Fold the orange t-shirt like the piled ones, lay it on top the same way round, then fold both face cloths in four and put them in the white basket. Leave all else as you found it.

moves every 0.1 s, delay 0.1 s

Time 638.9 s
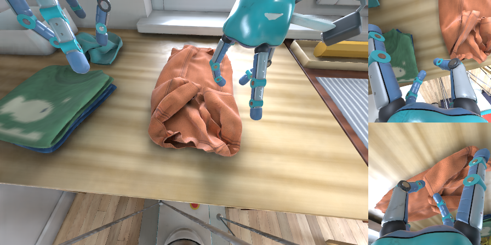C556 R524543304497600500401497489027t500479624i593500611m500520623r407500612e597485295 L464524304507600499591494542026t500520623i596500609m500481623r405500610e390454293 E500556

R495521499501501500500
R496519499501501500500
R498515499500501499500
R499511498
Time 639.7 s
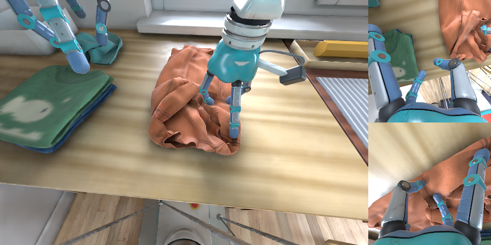C556 R521556304499600500400499492027t500480623i593500611m500520623r407500612e592492294 L464524304507600499591494542026t500520623i596500609m500481623r405500610e390454293 E500556

hold
Rt500500499
hold
Rt500499500
Rm500502501
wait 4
Rt500499501
hold
hold
Rt500503499m500495498
Rt500509496i501500499m500487494r499500499
Rt500513494i498500502m500480490r502500501
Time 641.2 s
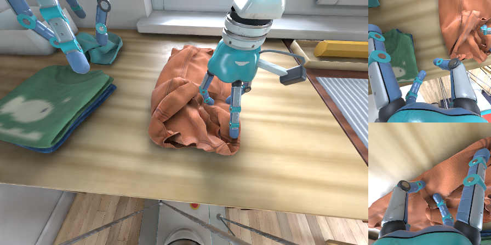C556 R521556304499600500400499492024t500481622i593500611m500519622r407500612e593492294 L464524304507600499591494542026t500520623i596500609m500481623r405500610e390454293 E500556

Ri495500504r504500503
Rt500505498i495500504m500493497r504500503
R500500500t500500501i495500504m500501502r503500502
Rt500498502m500504503
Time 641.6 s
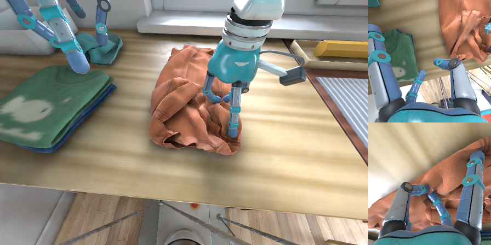C556 R521556304499600500400499492001t500490619i589500615m500505616r414500617e593492294 L464524304507600499591494542026t500520623i596500609m500481623r405500610e390454293 E500556

R500500499t500497502m500505503r499500499
Rt500498502i501500499m500504503r496500497
R500500499t500498502i503500498m500503503r494500496
Rt500498502i504500497m500503503r492500495
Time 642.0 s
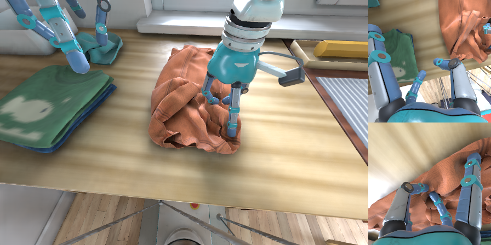C556 R521557304499600500400499492007t500489621i587500616m500509620r417500619e593492294 L464524304507600499591494542026t500520623i596500609m500481623r405500610e390454293 E500556

R500500499r492500494
Ri503500497r494500495
Ri504500497r495500496
Rm500502501r494500495
Rt500496502i506500495m500504502r494500495
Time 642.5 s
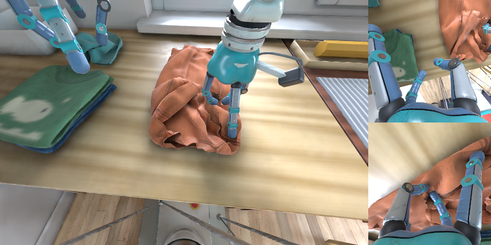C556 R521557304499600500400499492008t500489621i590500614m500510621r411500614e592492294 L464524304507600499591494542026t500520623i596500609m500481623r405500610e390454293 E500556

Rt500495502i503500497m500506502r494500495
Rt500494502i503500497m500507502r494500495
Rt500493502i503500497m500507502r497500497
Rt500493502i502500498m500507502r498500498
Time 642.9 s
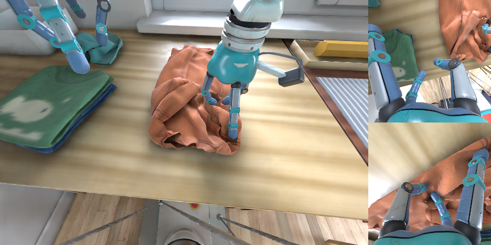C556 R521557304499600500400499492012t500487622i593500612m500513622r405500609e592492294 L464524304507600499591494542026t500520623i596500609m500481623r405500610e390454293 E500556

R500499500t500495503m500504502
Rt500497502i504500497m500502501
Rt500503499i503500497m500494498r499500499
R501501499t500507496i501500500m500488494r502500501
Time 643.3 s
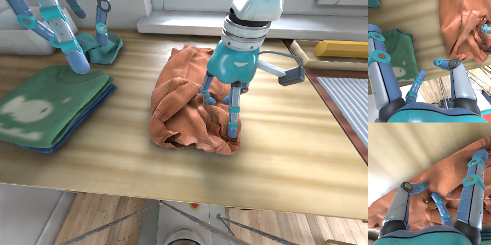C556 R521556304499600500400499492016t500485622i593500612m500515623r406500610e592492294 L464524304507600499591494542026t500520623i596500609m500481623r405500610e390454293 E500556

R501500499t500512494i497500502m500482490r504500503
Rt500513493i496500503m500481488r505500504
Rt500516489i495500504m500478482r503500502
Rt500517488i494500504m500476481r502500501
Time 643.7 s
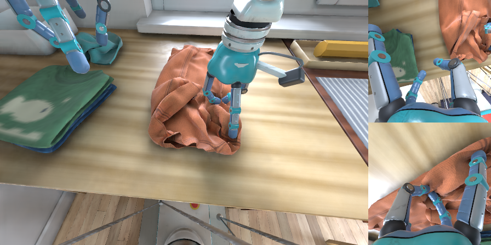C556 R521557304499600500400499492000t500492619i590500614m500505618r413500616e593492294 L464524304507600499591494542026t500520623i596500609m500481623r405500610e390454293 E500556

R500500500m500477482r501500501
Rt500516489i496500502m500478483
R500500499t500515490i495500503m500479484r499500499
Ri494500503m500480485
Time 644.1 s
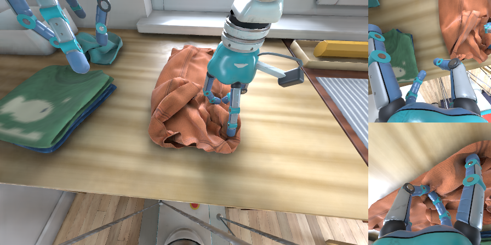C556 R521557304499600500400499492000t500492620i584500618m500505618r416500618e593493294 L464524304507600499591494542026t500520623i596500609m500481623r405500610e390454293 E500556

R500500499t500514491m500481486
Rt500513492i496500502m500482487
Ri496500502m500483488
Rt500512493m500484489
Rt500519487m500475479
Rt500520485m500473476
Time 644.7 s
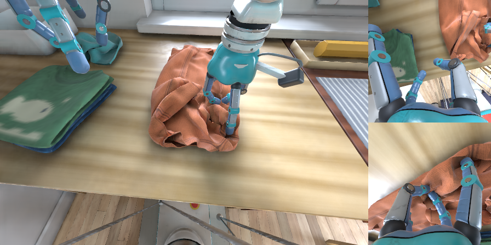C556 R521557304499600500400499492000t500492620i577500621m500505619r419500620e592493294 L464524304507600499591494542026t500520623i596500609m500481623r405500610e390454293 E500556

Rt500522482m500470472
Rt500523481m500470471
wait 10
R500496499
R500493499
R500489499
R501486499
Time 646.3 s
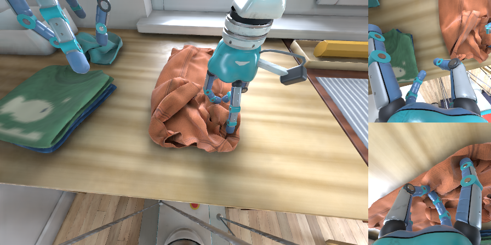C556 R521555304499600500400499492000t500492620i576500622m500505619r419500620e593492294 L464524304507600499591494542026t500520623i596500609m500481623r405500610e390454293 E500556

R502483498
R502482497
R502481497500501500500
R503482497500503500500
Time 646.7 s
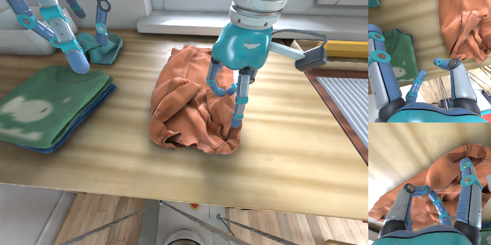C556 R522548303499600500400499492000t500492620i576500622m500505619r419500620e594489295 L464524304507600499591494542026t500520623i596500609m500481623r405500610e390454293 E500556

R505483496500505501500
R506482494500507501500
R508482493500509501500
R510483493500509501500
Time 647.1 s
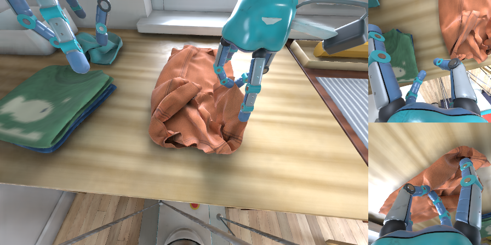C556 R524541301497600500400497501000t500492620i576500622m500505618r419500620e597486295 L464524304507600499591494542026t500520623i596500609m500481623r405500610e390454293 E500556

R511484492500509501500
R511485491500509501500
R511488491499509502500
R512490491499510502500
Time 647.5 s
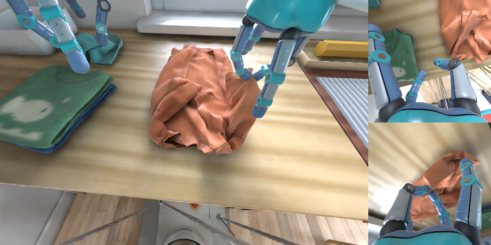C556 R528535298495600501401495515000t500492620i576500622m500505618r419500620e602483293 L464524304507600499591494542026t500520623i596500609m500481623r405500610e390454293 E500556

R514491492499512501500
R515492492499513501500
R513494492499512502500
R512495493500511502500
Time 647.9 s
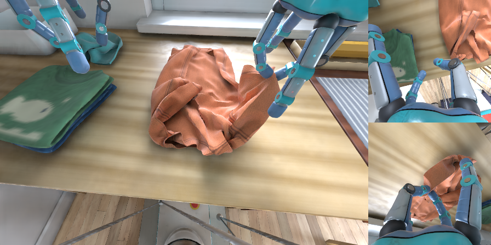C556 R534532295493600501406493532000t500492620i576500622m500505618r419500620e609482289 L464524304507600499591494542026t500520623i596500609m500481623r405500610e390454293 E500556

R510496494500508501500
R507497496500505500500
R503499497499503500500
hold
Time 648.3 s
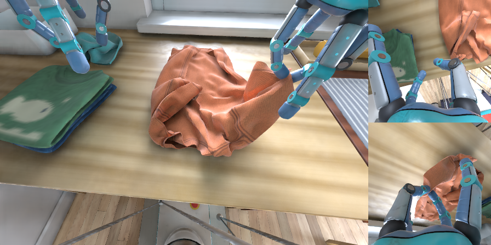C556 R538531293492600501410492542000t500492620i576500622m500505618r419500620e614481286 L464524304507600499591494542026t500520623i596500609m500481623r405500610e390454293 E500556

hold
hold
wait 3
R501498499 L506499501500499500500
R502498499 L512499502500497501500
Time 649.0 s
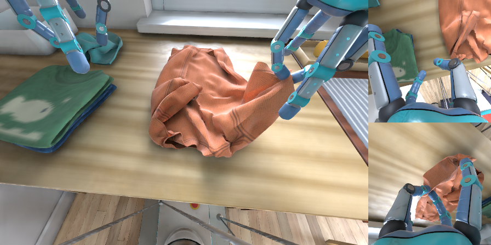C556 R538531293492600501410492543000t500492620i576500622m500505618r419500620e615482286 L464524304507600499591494542026t500520623i596500609m500481623r405500610e390454293 E500556

R503499500 L518500503500495501500
R503499499 L523501503500494501500
R503499499 L527503504500493501500
R503499499 L529505505501492501500
